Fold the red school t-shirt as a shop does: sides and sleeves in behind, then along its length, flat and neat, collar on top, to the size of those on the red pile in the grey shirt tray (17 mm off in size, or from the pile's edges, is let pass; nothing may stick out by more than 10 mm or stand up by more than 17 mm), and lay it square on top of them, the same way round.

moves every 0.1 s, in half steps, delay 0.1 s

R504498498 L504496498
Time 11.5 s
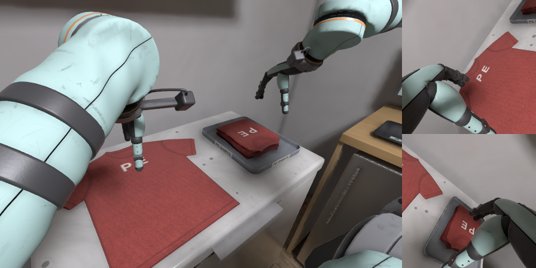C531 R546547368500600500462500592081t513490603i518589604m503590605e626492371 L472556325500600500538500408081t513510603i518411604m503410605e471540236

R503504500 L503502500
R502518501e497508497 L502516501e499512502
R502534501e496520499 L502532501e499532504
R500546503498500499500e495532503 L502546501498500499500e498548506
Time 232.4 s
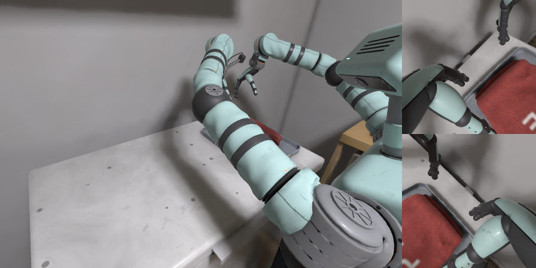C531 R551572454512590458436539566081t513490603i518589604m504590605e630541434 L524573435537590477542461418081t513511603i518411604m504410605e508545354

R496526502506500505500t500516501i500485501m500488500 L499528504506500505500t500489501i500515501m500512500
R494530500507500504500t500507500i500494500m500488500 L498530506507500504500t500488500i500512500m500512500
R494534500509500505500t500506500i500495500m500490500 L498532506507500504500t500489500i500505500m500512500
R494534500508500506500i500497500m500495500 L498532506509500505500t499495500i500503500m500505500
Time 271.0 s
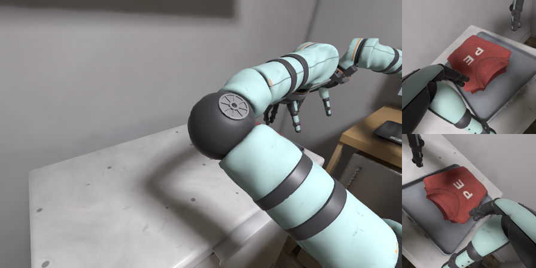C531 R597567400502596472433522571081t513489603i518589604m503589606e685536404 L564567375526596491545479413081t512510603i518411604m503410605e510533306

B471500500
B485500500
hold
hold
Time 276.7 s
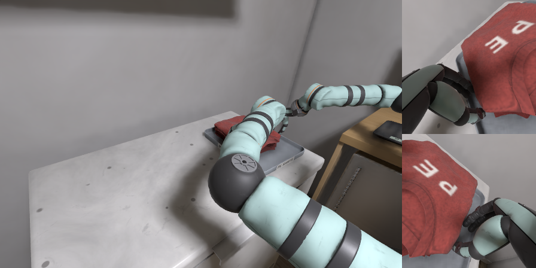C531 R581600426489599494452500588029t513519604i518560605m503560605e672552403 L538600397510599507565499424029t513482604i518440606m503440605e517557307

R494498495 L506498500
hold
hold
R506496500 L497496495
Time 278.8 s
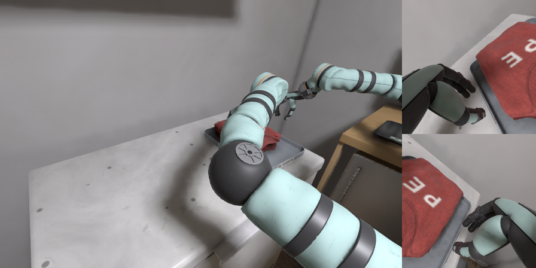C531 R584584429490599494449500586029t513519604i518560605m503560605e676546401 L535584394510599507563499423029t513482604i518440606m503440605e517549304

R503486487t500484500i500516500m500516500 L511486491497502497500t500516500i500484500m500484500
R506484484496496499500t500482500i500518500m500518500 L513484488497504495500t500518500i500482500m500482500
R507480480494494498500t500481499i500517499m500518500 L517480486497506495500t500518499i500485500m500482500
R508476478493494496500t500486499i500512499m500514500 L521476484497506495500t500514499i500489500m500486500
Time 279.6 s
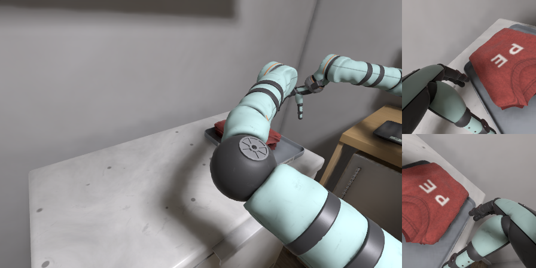C531 R587577422493599486443508582081t512490603i518589604m503590605e677543400 L542577390516599501558492419081t512510603i518411604m503411606e517545303

R508476478493494496500 L521476484495506493500
R507476477491494498500 L520476483495506493500
R508476475493494496500 L520476483497506495500
R509476477493494496500 L520476483497506495500
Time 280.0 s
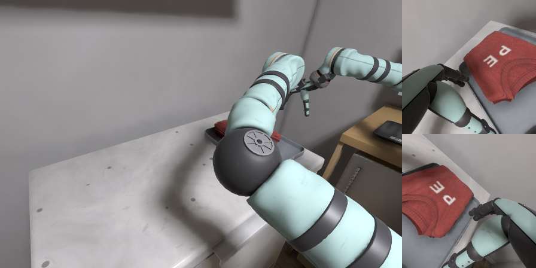C531 R589572416497598479439514578081t512490603i518589604m503590605e678540399 L547572386521598497553486416081t512510603i518411604m503411605e518542302

R508476475493494496500 L520476483494506495500
R507476477494494498500 L521476484494504495500
R507476477494494498500 L521476484495504493500
R508476478493494496500 L520476483495506493500
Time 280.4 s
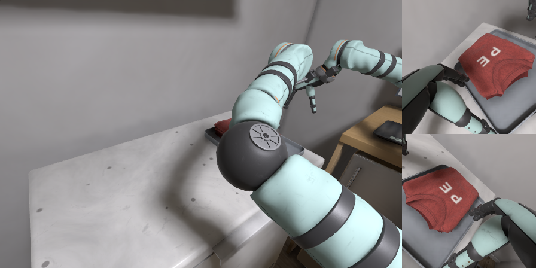C531 R590567411500597475436519575081t512490603i518589604m503590605e678538398 L552567383525597492549480415081t512510603i518411604m503411605e519539302

R507478480493494496500 L516478485497506495500
R506482481494496498500 L514482486495504496500
R505486485496496499500 L512486489497504497500
R503488490 L508490494
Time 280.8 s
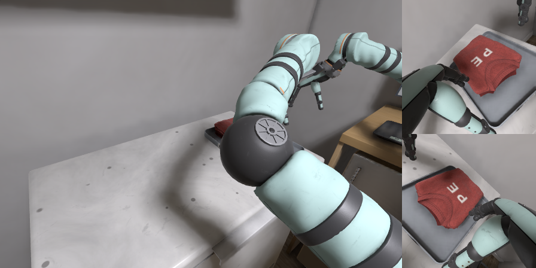C531 R592564408503596471434524571081t512490603i518589604m503590605e678537398 L555564380528595488546476414081t512510603i518411604m503411605e520537301

R501492493 L504492495
hold
hold
hold
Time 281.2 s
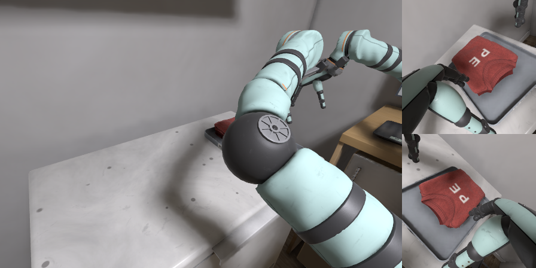C531 R592563407503595470433525570081t512490603i518589604m503590605e678536398 L556563380528595488544476414081t512510603i518411604m503411605e520536301

B503500500
B512500500
L500500500498500499500 B524500500
R495504506498500499500 L495504506 B535500500
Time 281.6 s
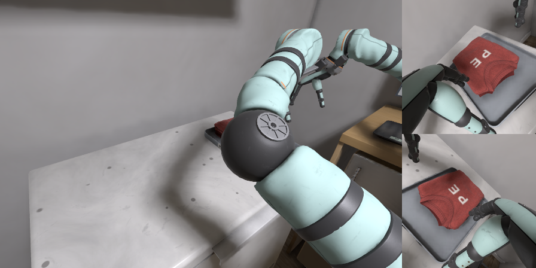C531 R590562410503595470433524570081t512490603i518589604m503590605e675536402 L554562383528595488544476414081t512510603i518411604m503411605e517537306

R494504508 B544500500
B550500500
B552500500
B550500501
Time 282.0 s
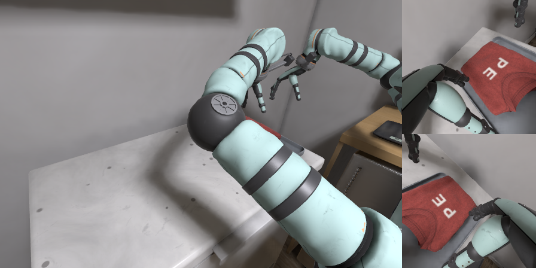C531 R578563426504595469433525570081t512490603i518589604m503590605e665537414 L542563399529595487544475414081t512510603i518411604m503411605e508537318

B545500501
R504494493 B537500500
B526500500
B515500500
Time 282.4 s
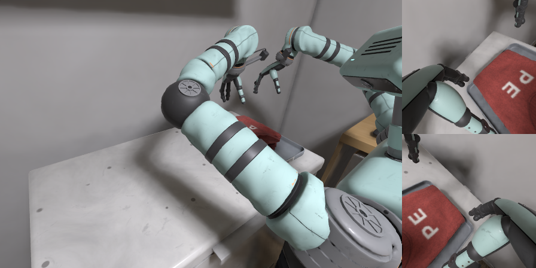C531 R566563442504595469433525570081t512490603i518589604m503590605e653536432 L530563415529595487544475414081t512510603i518411604m503411605e494536335

hold
hold
hold
hold
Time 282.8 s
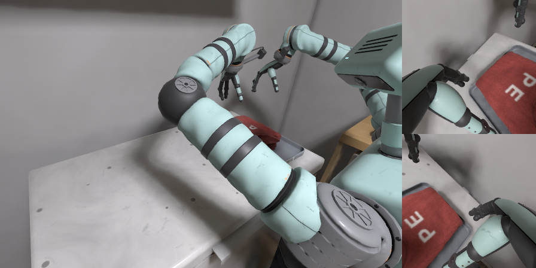C531 R566562441503595469433525570081t512490603i518589604m503590605e652536433 L530562414528595487544475414081t512510603i518411604m503411605e493536336

hold
hold
hold
hold
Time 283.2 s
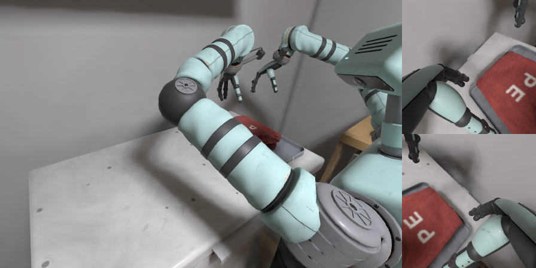C531 R565563442504595469433525570081t512490603i518589604m503590605e651536433 L529563415529595487544475414081t512510603i518411604m503411605e494537337

hold
hold
R496502502t500505501i500495501m500494500 L497502503t500491501i500505501m500505500
R492506503t500511501i500489501m500489500 L498506509t500485501i500511501m500511500
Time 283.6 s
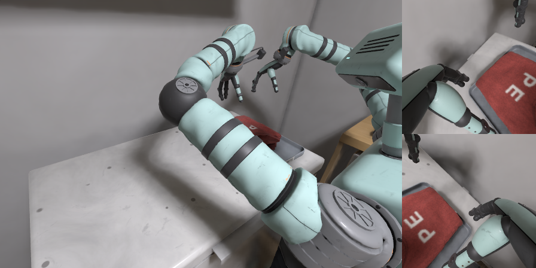C531 R566563442503595469433525570081t512490603i518589604m503590605e652536433 L529563415528595487544475414081t512510603i518411604m503411605e494537337

R489510507498500499500t500514501i500487501m500488500 L497512516498500499500t500486501i500512501m500511500
R484514510t500513500i500489500m500488500 L496516520t500490500i500511500m500511500
R481520513498500499500t500502500i500499500m500499500 L493518523498500499500t500496500i500504500m500505500
R480522514498500499500t500507500i500496500m500497500 L494522526498500499500t500497500i500504500m500505500
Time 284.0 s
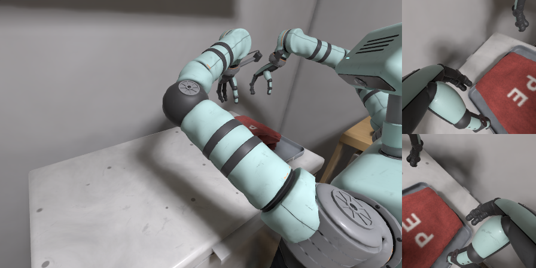C531 R562566444504595468433526570058t513505605i518574606m503576605e649538434 L529566419529595486544474414057t513494605i518425606m503424605e495539339

R478522513498500499500t500503500m500496500 L494522526498500499500i499500500m500500499
R478520513498500499500t500506500i500498500m500498500 L494522526498500499500t500494500i500503500m500501500
R478522513497500497500t500501500m500498500 L492522528500500497500t500500499i500501500m500502500
R478522513t500502500i500499500m500499500 L492522528500500497500t500498500m500502500
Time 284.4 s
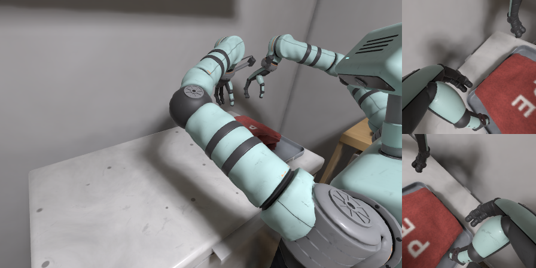C531 R557572448506594466434530569052t513509605i518573606m503574605e642541435 L527572427531594484543471415051t513490605i518428606m503426605e498544345

R478522513498500499500t500506500i500496500m500497500 L494522526498498499500t500502500i500501500m500503500
R480522514498500499500t500499500i500501500m500499500 L494522526498498499500
R480522514498500499500i500500499m500499500 L494520526498500499500t500502500
R478520513498500499500i500501500 L495520527498500499500
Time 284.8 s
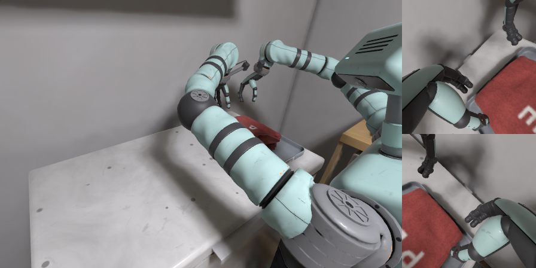C531 R552578452508593464434532568049t513510605i518572606m503572605e637544436 L525578433532593482543469416051t513492605i518429606m503429605e502547351

R481518513 L495520525
R482516511498500499500 L495518522500500500500
R486512507 L495512515
R492508503 L498508509501500498500
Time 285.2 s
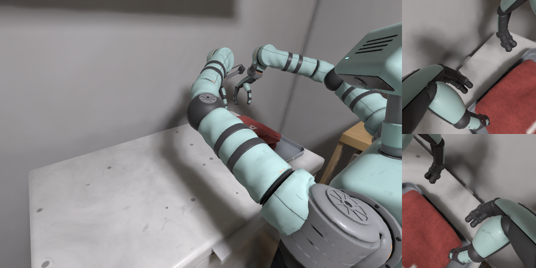C531 R549582455509592463435534568051t513508605i518572606m503572605e632546436 L524582438533593481543468416051t513492604i518429606m503429605e506550354

hold
R500498497 L500498497500500500500
hold
hold
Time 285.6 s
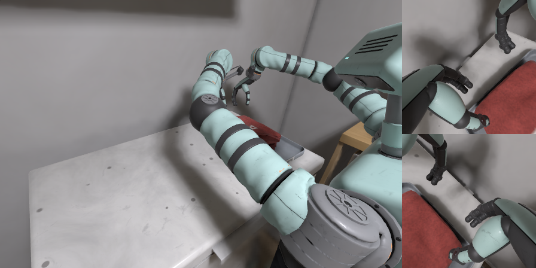C531 R548583455508592463435533568051t513508605i518572606m503572605e631547437 L524583440534592481543467416051t513493604i518429606m503429605e507551355

R500510494503500503500i500499500m500499500 L501508496505500504500i500499500
R501522493508502506500 L502522494508500506500t500499500i500501500m500501500
R504530493511502509500t500504500 L504530493512500508500t500496500i500502500
R505534494512500510500t500502500m500498500 L504534493513500509500t500498500i500501500m500502500
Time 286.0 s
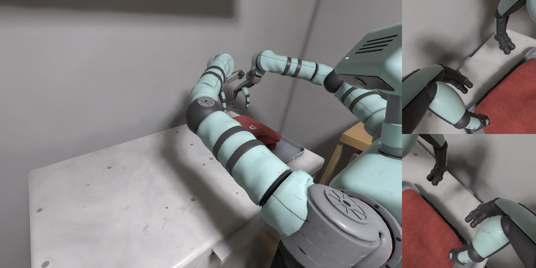C531 R548587455505594466434529570050t513508605i518571606m503571605e633548437 L524587439530594485544472415051t513492604i518429606m503429605e505552354

R504534493515500510500t500502500m500499500 L504536493515500510500t500498500i500501500m500501500
R504534493517500511500t500506499i500496499m500497499 L502536491517498511500t500493500i500504500m500503500
R504532493517500511500t500501500i500496500m500497500 L503530490517500511500t501500500i500499500m500501500
R504526493517500511500t500503500i500499500m500498500 L503526490515500513500t500496500i500503500m500502500
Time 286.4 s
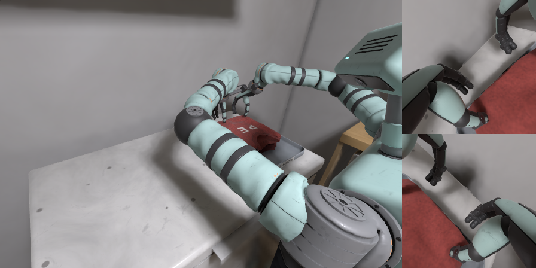C531 R548595454497597477432515572044t513512604i518569605m503569605e640553439 L524595439522597497546486412044t513488605i518431606m503431605e499556350

R505518494514500512500i500498500m500499500 L504518493514500512500t500499500m500502500
R505512494512500510500t500502500 L502512494512500508500t500497500m500501500
R502504494508500506500t500506499i500495499m500498499 L501504496509500505500t500493499i500505499m500503499
R500500497505500504500t500504500i500496500m500495500 L500500497505500504500t500496500i500505500m500505500
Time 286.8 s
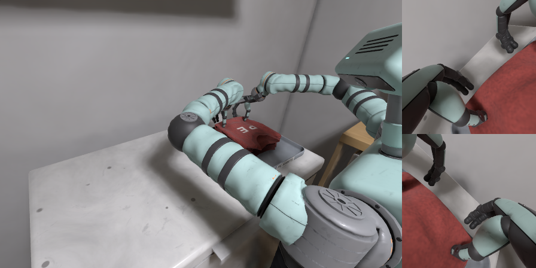C531 R549600454489599487432502573040t513514604i518566605m504567605e645556439 L525599438515599506547499412040t513486605i518433606m503433605e495559347

Rt500504500i500495500 L497500497503500503500t500496500i500505500
R499498502t500503501m500496501 Lt499497500i500504500m500504500
Rt500503500i500496500m500496500 L497498500t499496500i500505500m500505500
R499496502498500499500t500504500i500496500m500495500 L497496500497500497500i500505500m500505500
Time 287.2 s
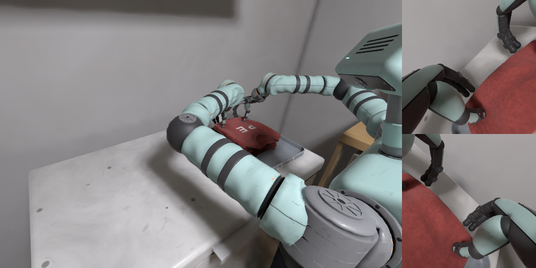C531 R549600454488599489432500573031t513518605i518561605m504562605e645556439 L524600438513599508547501412030t513481604i518439605m504438605e495560347

R497496503497500497500t500505500i500496500m500495500 L497496500495500496500t500496500i500505500m500505500
R496496502495500496500i500496500m500495500 L496496502495500496500t500496500i500505500m500505500
R497496503492500494500t500505500i500496500m500495500 L494496500494500495500t500495500i500505500m500505500
R499496502489500491500t500505500i500496500m500495500 L496496502491500492500i500505500m500505500
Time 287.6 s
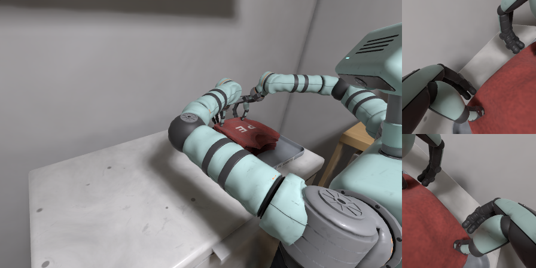C531 R548600455491599485432504573022t513522605i518556605m504556605e644556439 L523600439516599505547496412021t513478605i518445605m504444605e495560348

R499496502485500490500t499505500i500496500m500495500 L496496502485500490500t500495500i500505500m500505500
R497496503483500489500t499505500i500496500m500495500 L497496500482500487500t500495500i500505500m500505500
R496494502485500487500t500506500i500496500m500495500 L499494502483500486500t500495500i500506500m500505500
R497494500485500487500t500506499i500496500m500495500 L499494502485500487500t500495500i500506500m500505500
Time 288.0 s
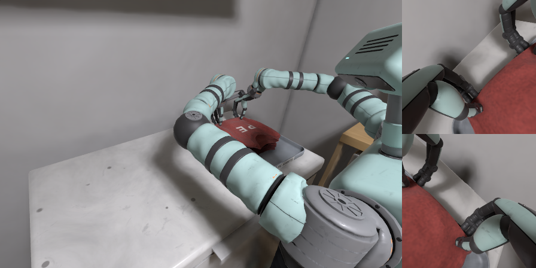C531 R548600456499597474433518571011t513528605i517552605m504550605e639556439 L523600439525597493546482413010t513473605i518451606m504450605e498560350

R497496500485500490500t500506499i500495500m500495500 L497494500487500491500t500495500i500506500m500505500
R499494502488500492500t500506500i500495500m500495500 L497496500488500492500t500495500i500506499m500505500
R501494498494500495500i500495500m500495500 L500496497t500494500i500507498m500505500
Rt500505500i500495500m500494500 Lt500494500m500505500
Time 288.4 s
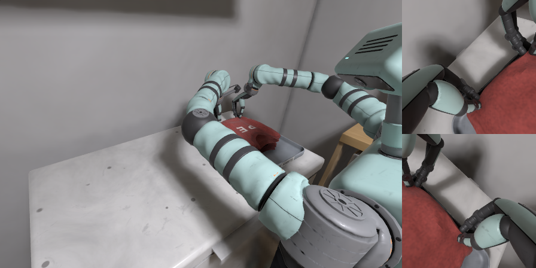C531 R548599456506593464434530569000t513533605i518547606m504545606e634555439 L522599440532593484544470415000t513468605i518458606m504456606e502559354

Rt500507499i500494499m500494499 Lt500493500m500506500
R500496497t500508499i500493499m500494499 L500496497500500500500t500492499i500501500m500501499
R500494497497500497500t500505499i500495499m500497499 L500494497497500497500t501490496i499505498m500503498
R500490497494500495500t501509497i499494498m500495498 L500490497494500495500t501484494i498511495m500505497
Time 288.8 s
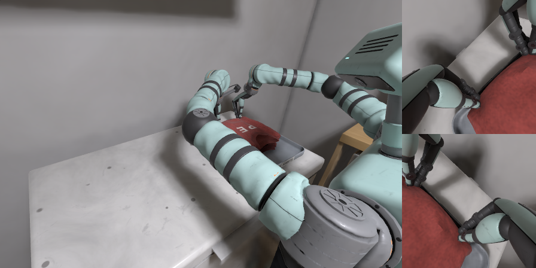C531 R548599456507593463435532569000t512535606i518543606m503540606e633555438 L522599440532593483544469416000t512464606i518458606m503459605e503559354

R500488497494500495500t502516495i499490496m501494497 L500488497494500495500t502482493i498513494m501507497
R500486497494500495500t502519493i498488495m501493496 L501486496494500495500
R500486497495500496500m501494497 L501486496495500496500
R500488497497500497500 L500490497497500497500
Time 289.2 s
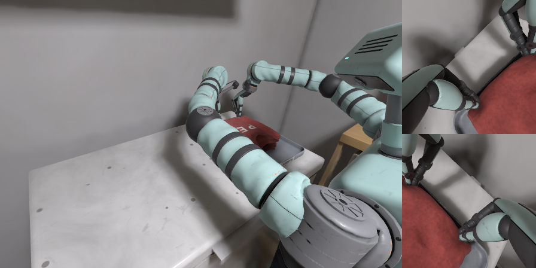C531 R548596456511591459436538567000t512537605i514543606m504538605e630554438 L522596440536591478542463417000t511465606i517461604m505461605e505558356

Li500509496
L501496496
L501496496
hold
Rt501501499i504499500m499504500
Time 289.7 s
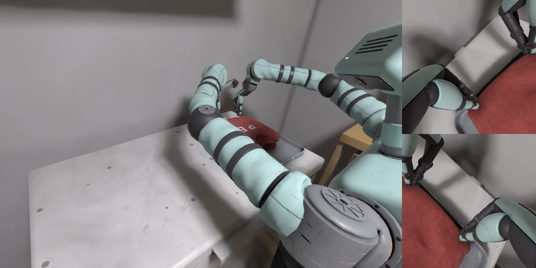C531 R548596456511590458436538567000t512536605i514543605m504538605e630553438 L522596440537590478542463417000t511466606i515461604m505462605e506558356

Rt501500499 Lt502497499i503497501m499497500
R501494496503500503500t500500499i502500500m499504500 L503494497503500503500t502498499i502496501m499496500
R499486492509500508500t500497499i501502500m500505500 L508486497509500508500t501501499i502495501m499494500
R501482490513500509500t500497499i500503500m500505500 L510482495512500510500i501496500m499495500
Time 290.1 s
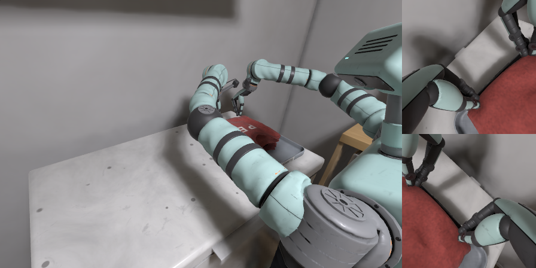C531 R548596456510591460436536567000t512535605i518544606m503542605e630553438 L523596440535591479543465417000t512466605i517457605m504459605e506558356

R502484491513500509500t500492500i500509500m500510500 L506484492511500509500t500508499i501490500m500490500
R502488491511500509500t500497500i500504500m500504500 L506490492509500508500t501504499i501496500m500496500
R504492493511500509500t500493500i500507499m500507500 L504492493511500509500t501508500i500493500m500492500
R504496493510500506500t501497500i500503500m500503500e513498500 L504494493512500508500t501503500i500498500m500497500
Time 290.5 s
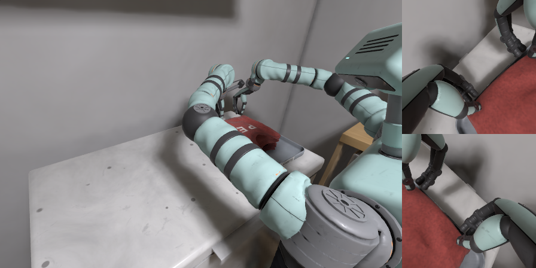C531 R548593455502595470433524570008t512529604i518550606m503550605e636552438 L524593439527595488545476414009t512471604i518450605m503450605e502556353

R504496493510500506500t501492500i500508500m500508500e511494499 L506496492510500506500t500508500i500492500m500492500
R503498490508498506500t500496500i500503500m500503500e510502501 L505500491509500505500t500504500i500496500m500496500
R503502490506500505500t500492500i500507500m500507500 L505502491506502505500t500508500i500492500m500492500
R504506493506500505500t500497500i500503500m500503500 L504506493506500505500t500503500i500497500m500497500
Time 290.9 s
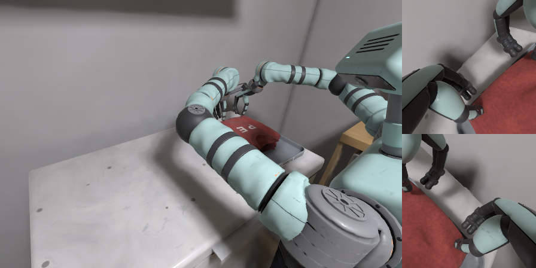C531 R548594454498597475432517571020t513523604i518555605m503556605e639551438 L525593439523597494546484413020t513477604i518444605m503444605e500556351

R502508494509500505500t500492500i500508500m500508500 L504508495508500506500t500507500i500493500m500493500
R501512496509500505500t500497500i500503500m500503500 L504512495509500505500t500504500i500497500m500497500
R501516496506500505500t500494500i500506500m500506500 L501516496507500504500t500506500i500494500m500494500
R501516496506500505500 L500516497506500505500e497510500
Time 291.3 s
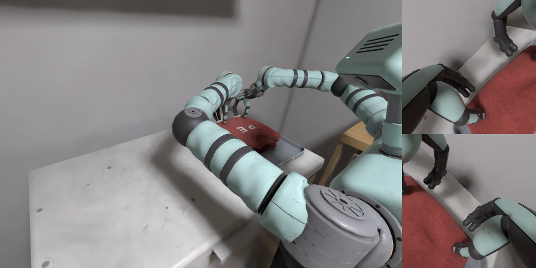C531 R549597453494598482432509572033t513517604i518562606m503562605e642553439 L526597438519598500546491412034t513484604i518438605m503437605e497558349

R500514497508500506500 L500514497508500506500e497506500
R501510496508500506500t500501500i500499500m500499500 L501510496509500505500t500499500i500501500m500501500
R504504495509500505500t500501500 L504506493509500505500t500499500m500502500
R504502495507500504500 L502502491506500505500t500496500i500504500m500505500
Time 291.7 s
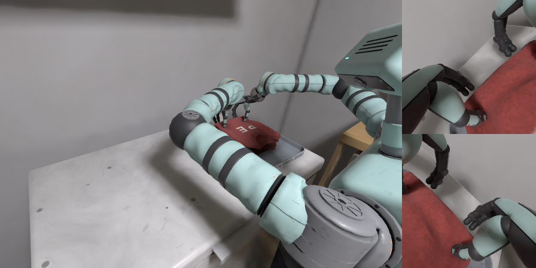C531 R549600453490599487431503573037t513515604i518564606m503565605e644555439 L526600438515599505547498412037t513485604i518436605m503435605e496558348

R502500494t500505499i500497499 L500500494t500495500m500501500
R501500496502500501500t500502500i500497500m500498500 L500500497502500501500t500499500m500502500
Rt500504500i500495500m500495500
R501498498m500495500 Lt500496499i500504499m500503499
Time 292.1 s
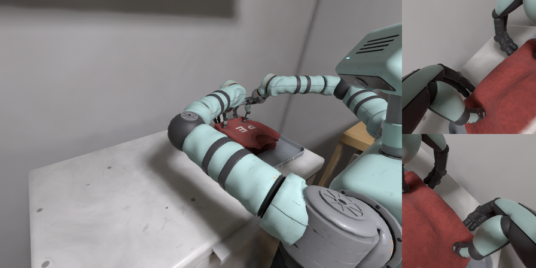C531 R549601453488599489431500573030t513518604i518560605m503562605e645556439 L526601438513599508547501412031t513482604i518439605m503438605e495559347

Rt500504500i500495500m500495500 L498496496t500490498i499507498m500504499
R500496497498500499500i500495500m500495500 L498496496498500499500t501487497i499509498m500504499
R500496497497500497500t499504500i500495500m500495500 L500496497497500497500t500489498m500504500
R500496500495500496500i500495500m500495500 L500498497495500496500i500505500m500503500
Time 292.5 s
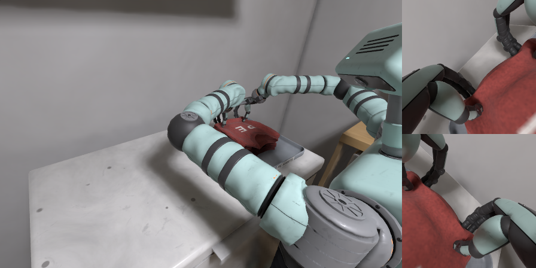C531 R549600453489599488431501573022t513521604i518556605m503556605e645555439 L525600438514599507547500412016t514473602i517446604m503442604e495559347

R500496500494500495500t500504500i500495500m500495500 L498498499494500495500t500495499i500504500m500503500
R500496500492500494500t500504500i500494500m500495500 L498496499492500494500t500495499i500504499m500503499
R500496500491500495500t500504500m500496500 L498494499491500492500t500495499i500504499m500504499
R498496499490500494500t500505500i500494500m500494500 L498496499490500494500
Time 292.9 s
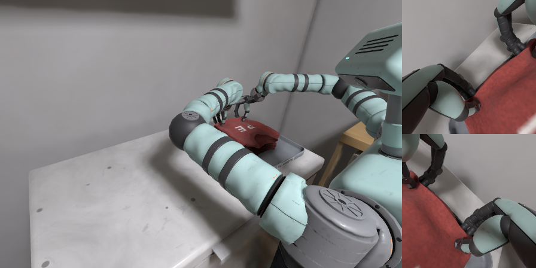C531 R549600453493598483431508572013t513524605i518550606m503550606e644555439 L525600438518598501546493412007t514468602i517450603m503446604e496559348

R500496500491500492500t500505500i500493500m500494500 L498496499490500494500t500496499i500503499m500503500
R500496500491500492500t500506500i500493500m500494500 L498496499491500492500t500496499i500504499
R498496499492500494500t500506500i500492498m500493499 L498496499492500494500m500502500
R498496499495500496500t499507499i500493498m500493499 L498496499495500496500t500496499m500502500
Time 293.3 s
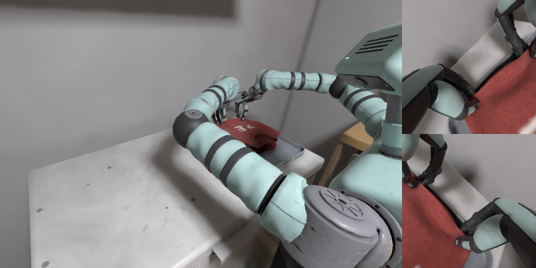C531 R549600453498597475432517571004t513528605i518544606m503545606e641555439 L525600438524597494546483413003t513466602i517451603m503449604e498558350

Rt499508499m500494499 Lt500495499i500504499m500502500
Rt500509497i499495498m501497498 Lm500502500
R501496496500500500500t501516495i498491497m501494497 Li500505499
R500496497497500497500t501521493i498488495m501492496 L500496497497500497500t500494498m500503499
R498492499491500492500 L498492499490500494500i500506498
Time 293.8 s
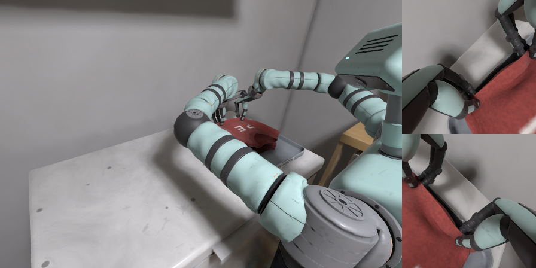C531 R549600453500597474432519571001t513529606i518543606m503543606e640554439 L525600438525597493545482413002t513466602i518452604m503450604e498558350

R499488502486500488500 L497488500487500491500
R499486502485500490500 L497486500486500488500
R498486499485500490500i495491496 L498484499486500488500
R498484499486500488500 L498484499485500490500
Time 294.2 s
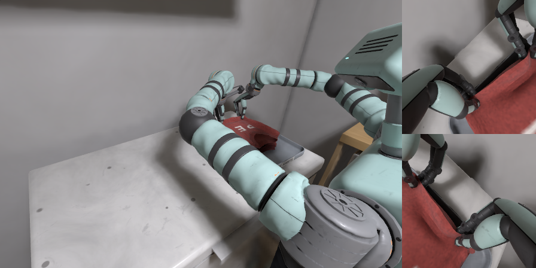C531 R549598454506593465434530569000t513528606i522540605m503542607e635553438 L525598438531594484544471415002t513466602i518452604m503451604e502558353

R498488499491500492500 L498488499490500494500
R498492499495500496500 L501494498495500496500
Ri497490495
hold
